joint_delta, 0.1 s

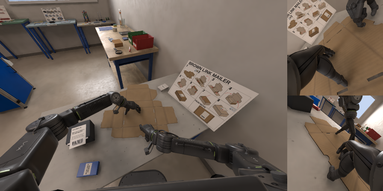R joints 23 40 -73 127 -3 -60 62, 356 -20 11, 10 19 -98, 89 43 17, 28, tips 13 11 90, 13 67 91, 5 37 63, -8 33 55, -18 32 50. L joints 57 31 -78 80 90 -52 -47, 513 46 14, 0 -1 -100, -10 100 -1, 81, tips 13 11 103, 18 -89 104, 4 -89 105, -11 -90 102, -24 -87 86. Torso joints 740. Base. Camera 132 -6 609, 67 -5 -74, -7 -100 0

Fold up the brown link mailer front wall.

R502500501498503502500501t500500500i500500500m500500500r500500501l500500500 L494492498484499503491500t500500500i500500500m500500500r500500500l500499499 B500500500
